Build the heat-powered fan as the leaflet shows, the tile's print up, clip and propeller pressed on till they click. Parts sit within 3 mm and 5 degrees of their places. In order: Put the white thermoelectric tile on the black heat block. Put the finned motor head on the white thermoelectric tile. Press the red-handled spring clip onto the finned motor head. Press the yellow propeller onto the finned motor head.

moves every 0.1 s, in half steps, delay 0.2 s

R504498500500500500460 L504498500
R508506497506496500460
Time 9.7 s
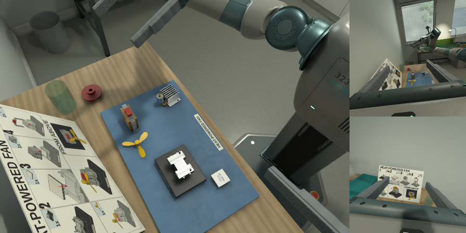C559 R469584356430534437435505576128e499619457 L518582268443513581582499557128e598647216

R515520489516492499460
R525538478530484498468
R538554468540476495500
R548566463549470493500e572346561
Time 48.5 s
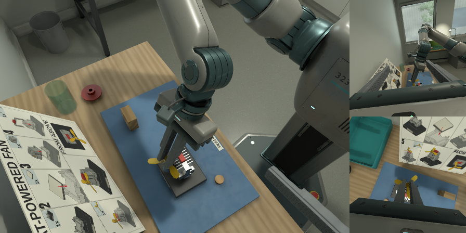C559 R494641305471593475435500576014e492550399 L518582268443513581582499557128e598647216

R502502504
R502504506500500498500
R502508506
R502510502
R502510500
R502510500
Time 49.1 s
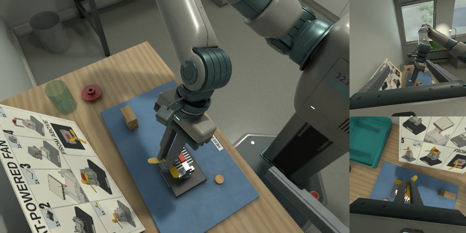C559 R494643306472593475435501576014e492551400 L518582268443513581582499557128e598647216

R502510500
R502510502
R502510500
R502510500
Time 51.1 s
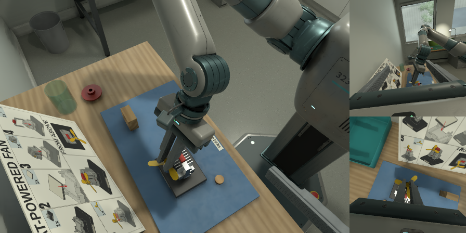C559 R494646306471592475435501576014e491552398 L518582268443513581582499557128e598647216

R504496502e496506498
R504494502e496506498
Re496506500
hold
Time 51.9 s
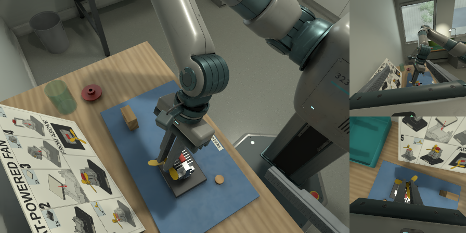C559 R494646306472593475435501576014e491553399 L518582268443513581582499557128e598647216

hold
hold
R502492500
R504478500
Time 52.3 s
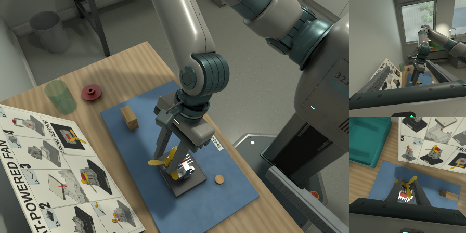C559 R494645306472593475435501576040e491552399 L518582268443513581582499557128e598647216

R508450504
R515420511
R525398520500500500540e532464536
R538392532e535464544
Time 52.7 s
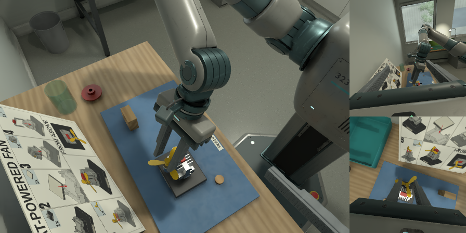C559 R495639306472593475435501576040e493549401 L518582268443513581582499557128e598647216

R544406537e533470542
R540430535e528478534
R529458524e519486519
R517478513e508494506
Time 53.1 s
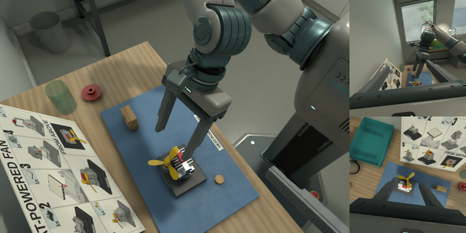C559 R501623312472593475435501576080e499544409 L518582268443513581582499557128e598647216

hold
hold
hold
R502498500
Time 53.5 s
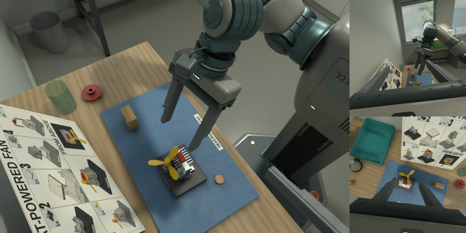C559 R502621313472593475435501576080e500543411 L518582268443513581582499557128e598647216

hold
hold
hold
hold
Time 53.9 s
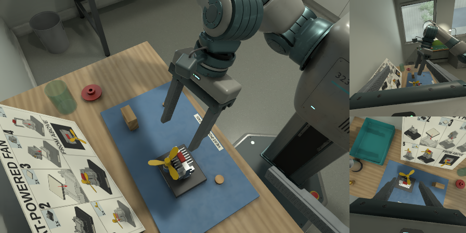C559 R502621313472593475435501576080e500543411 L518582268443513581582499557128e598647216

hold
hold
hold
hold
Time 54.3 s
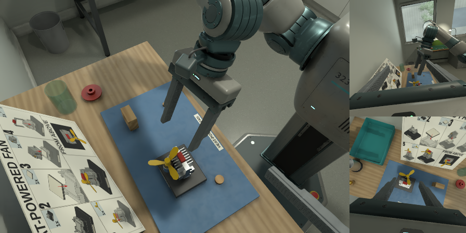C559 R502621313472593475435501576080e500543411 L518582268443513581582499557128e598647216

done
